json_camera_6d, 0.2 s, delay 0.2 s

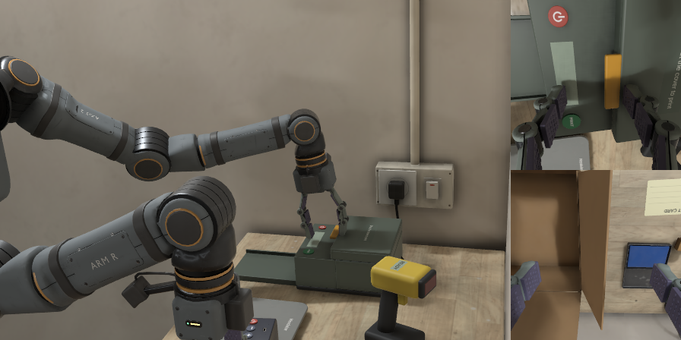R -42 260 794, 8 94 33, 33 -34 88, 106. L 151 126 1469, 23 93 28, 92 -11 -38, 62. Camera 736, -8 -94 -33
{"right": {"position": [-0.042, 0.260, 0.794], "rotation": [-0.942, -0.039, 0.333, 0.326, -0.340, 0.882], "gripper": 0.106}, "left": {"position": [0.151, 0.126, 1.469], "rotation": [0.325, -0.341, 0.882, 0.918, -0.108, -0.381], "gripper": 0.062}}

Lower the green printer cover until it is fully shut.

{"right": {"position": [-0.041, 0.260, 0.795], "rotation": [-0.942, -0.039, 0.333, 0.326, -0.340, 0.882], "gripper": 0.106}, "left": {"position": [0.134, 0.066, 1.453], "rotation": [0.326, -0.337, 0.883, 0.922, -0.094, -0.376], "gripper": 0.100}}
